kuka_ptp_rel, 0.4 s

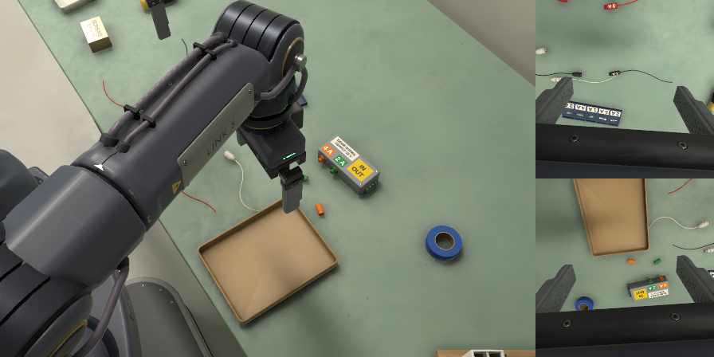R joints -26 19 -1 89 -18 81 29, 431 -112 1107, 0 0 -100, 0 100 0, 110. L joints -2 10 0 94 -21 78 8, 424 273 1085, 0 0 -100, 0 100 0, 110. Torso joints 512. Camera 275 -428 1691, 22 45 -87, 86 -50 -4

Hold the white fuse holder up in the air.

R: PTP_REL {A1 0.25, A2 0.95, A3 -0.32, A4 -0.68, A5 1.14, A6 -0.49, A7 1.89}
R: GRIP(100.0)
L: PTP_REL {A1 -0.23, A2 0.95, A3 -0.17, A4 -0.19, A5 0.57, A6 -0.18, A7 2.70}
L: GRIP(88.0)
